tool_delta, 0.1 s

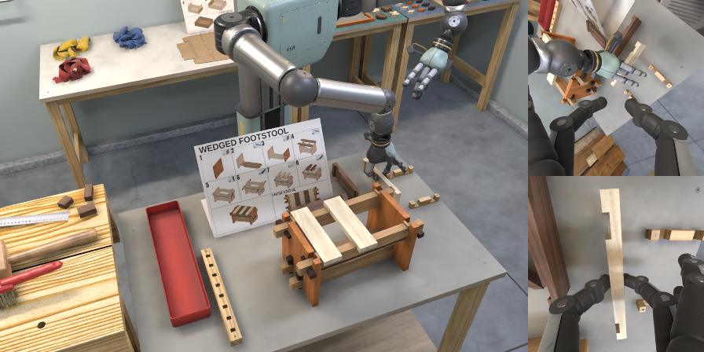R 358 1068 1237, 11 99 7, 90 -13 42, 9, tips 0 -14 144, 23 83 143, 0 13 146, -23 85 143. L 461 808 1328, -42 82 -38, 46 56 69, 23, tips 0 21 145, 23 -102 130, 0 -19 147, -23 -103 129. Base. Camera 1995, -2 65 76, 100 3 0

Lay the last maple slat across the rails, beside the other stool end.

R510496448497514479491t500529483i500496502m500457470r500501499 L513465486495521522501t500501500i500500501m500500500r500501500 B500500500
